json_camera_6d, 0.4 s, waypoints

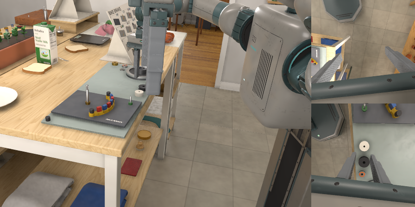R -55 -114 1269, -8 89 44, -92 -23 31, 42. L -11 -59 582, -7 89 45, 9 46 -88, 128. Base. Camera 565, 7 -89 -45
{"right": {"position": [-0.055, -0.114, 1.269], "rotation": [-0.381, 0.383, -0.841, -0.921, -0.234, 0.311], "gripper": 0.042}, "left": {"position": [-0.011, -0.059, 0.582], "rotation": [0.993, 0.020, 0.117, 0.095, 0.458, -0.884], "gripper": 0.128}, "base": [0.000, 0.000, 0.000]}

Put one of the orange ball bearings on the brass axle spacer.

{"right": {"position": [-0.030, -0.138, 1.360], "rotation": [-0.382, 0.389, -0.838, -0.921, -0.236, 0.311], "gripper": 0.042}, "left": {"position": [-0.011, -0.058, 0.582], "rotation": [0.993, 0.020, 0.117, 0.095, 0.457, -0.884], "gripper": 0.128}, "base": [0.000, 0.000, 0.000]}
